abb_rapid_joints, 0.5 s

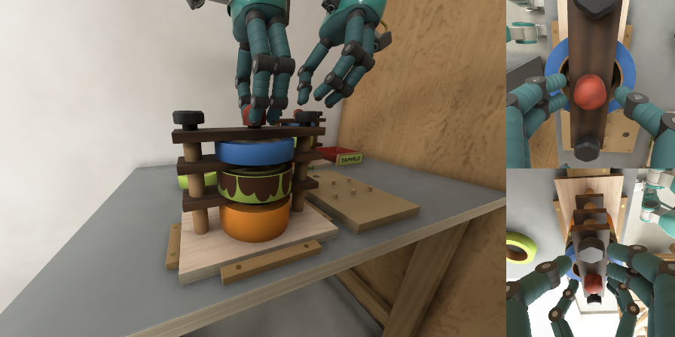R joints 114 100 -81 121 -55 72 48, 402 -241 1034, 3 40 -92, -100 7 0, 34, tips 0 -28 143, 12 24 145, -12 24 145. L joints 135 19 -88 78 -63 82 80, 409 -142 1010, 0 1 -100, 100 -8 0, 48, tips 0 33 146, 12 -32 146, -12 -32 146. Torso joints 431. Base. Head -25 18. Camera 188 -39 1009, 86 -39 -32, -42 -91 0
T_ROB_R: MoveAbsJ [114.1,100.3,-80.8,121.1,-55.3,72.4,47.7], vmax, fine, tool0;
T_ROB_R: g_MoveTo 34.1;
T_ROB_R: Set_thumb [0.0,-27.7,143.3];
T_ROB_R: Set_index [11.5,23.6,144.7];
T_ROB_R: Set_middle [-11.5,23.6,144.7];
T_ROB_L: MoveAbsJ [135.3,19.4,-87.9,78.3,-63.1,82.3,79.8], vmax, fine, tool0;
T_ROB_L: g_MoveTo 48.0;
T_ROB_L: Set_thumb [0.0,33.0,145.6];
T_ROB_L: Set_index [11.5,-32.0,146.4];
T_ROB_L: Set_middle [-11.5,-32.0,146.4];
Set_torso [430.8];
Set_base [0.0,0.0,0.0];
Set_head [-24.5,18.5];

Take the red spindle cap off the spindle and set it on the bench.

T_ROB_R: MoveAbsJ [111.8,99.4,-81.6,123.0,-57.4,68.4,48.6], vmax, fine, tool0;
T_ROB_R: g_MoveTo 48.9;
T_ROB_R: Set_thumb [0.0,-33.8,145.7];
T_ROB_R: Set_index [11.5,32.3,146.8];
T_ROB_R: Set_middle [-11.5,32.3,146.8];
T_ROB_L: g_MoveTo 48.7;
T_ROB_L: Set_thumb [0.0,33.1,146.0];
T_ROB_L: Set_index [11.5,-32.4,146.4];
T_ROB_L: Set_middle [-11.5,-32.4,146.4];
